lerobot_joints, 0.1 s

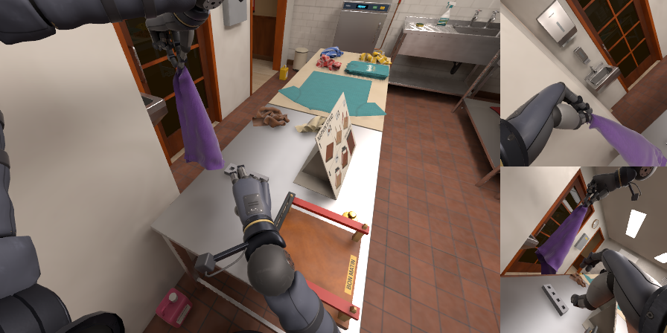R joints 9 -2 -57 127 -34 -61 30, 429 122 292, 64 31 -71, 64 31 71, 58, tips 15 10 125, 24 83 126, 6 84 125, -10 40 66, -21 39 60. L joints 130 35 -113 89 67 -107 98, 601 317 528, 15 27 -95, -46 -83 -31, 0, tips 16 -40 125, 25 -50 126, 6 -49 125, -10 -43 56, -22 -42 51. Torso joints 800. Base. Head 14 45. Camera 129 20 694, 69 17 -71, 24 -97 0
{"right_j1.pos": 9.3, "right_j2.pos": -2.1, "right_j3.pos": -57.0, "right_j4.pos": 126.9, "right_j5.pos": -33.7, "right_j6.pos": -61.4, "right_j7.pos": 30.0, "right_grip.pos": 61, "right_thumb_x.pos": 14.8, "right_thumb_y.pos": 10.2, "right_thumb_z.pos": 124.5, "right_index_x.pos": 23.9, "right_index_y.pos": 83.3, "right_index_z.pos": 125.7, "right_middle_x.pos": 6.4, "right_middle_y.pos": 83.7, "right_middle_z.pos": 125.1, "right_ring_x.pos": -10.0, "right_ring_y.pos": 40.2, "right_ring_z.pos": 65.9, "right_little_x.pos": -21.2, "right_little_y.pos": 38.6, "right_little_z.pos": 59.6, "left_j1.pos": 130.1, "left_j2.pos": 35.3, "left_j3.pos": -113.2, "left_j4.pos": 88.8, "left_j5.pos": 67.4, "left_j6.pos": -106.9, "left_j7.pos": 98.4, "left_grip.pos": 0, "left_thumb_x.pos": 15.6, "left_thumb_y.pos": -40.3, "left_thumb_z.pos": 125.2, "left_index_x.pos": 24.8, "left_index_y.pos": -50.2, "left_index_z.pos": 125.7, "left_middle_x.pos": 6.0, "left_middle_y.pos": -49.5, "left_middle_z.pos": 125.2, "left_ring_x.pos": -10.0, "left_ring_y.pos": -43.5, "left_ring_z.pos": 55.7, "left_little_x.pos": -21.8, "left_little_y.pos": -41.7, "left_little_z.pos": 50.6, "t1.pos": 800.2, "forward.pos": 0.0, "left.pos": 0.0, "turn_left.pos": 0.0, "pan.pos": 14.0, "tilt.pos": 44.9}

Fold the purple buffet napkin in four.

{"right_j1.pos": 9.3, "right_j2.pos": -2.1, "right_j3.pos": -57.0, "right_j4.pos": 126.9, "right_j5.pos": -33.8, "right_j6.pos": -61.4, "right_j7.pos": 30.0, "right_grip.pos": 61, "right_thumb_x.pos": 14.8, "right_thumb_y.pos": 10.0, "right_thumb_z.pos": 124.5, "right_index_x.pos": 23.9, "right_index_y.pos": 83.5, "right_index_z.pos": 125.7, "right_middle_x.pos": 6.4, "right_middle_y.pos": 83.8, "right_middle_z.pos": 125.0, "right_ring_x.pos": -10.0, "right_ring_y.pos": 40.3, "right_ring_z.pos": 65.2, "right_little_x.pos": -21.0, "right_little_y.pos": 38.7, "right_little_z.pos": 59.6, "left_j1.pos": 130.1, "left_j2.pos": 35.3, "left_j3.pos": -113.2, "left_j4.pos": 88.8, "left_j5.pos": 67.4, "left_j6.pos": -106.9, "left_j7.pos": 98.4, "left_grip.pos": 0, "left_thumb_x.pos": 16.3, "left_thumb_y.pos": -53.9, "left_thumb_z.pos": 120.5, "left_index_x.pos": 22.4, "left_index_y.pos": -43.5, "left_index_z.pos": 123.2, "left_middle_x.pos": 5.6, "left_middle_y.pos": -44.7, "left_middle_z.pos": 122.7, "left_ring_x.pos": -10.2, "left_ring_y.pos": -43.7, "left_ring_z.pos": 55.5, "left_little_x.pos": -21.4, "left_little_y.pos": -41.7, "left_little_z.pos": 50.6, "t1.pos": 800.2, "forward.pos": 0.0, "left.pos": 0.0, "turn_left.pos": 0.0, "pan.pos": 14.0, "tilt.pos": 44.9}
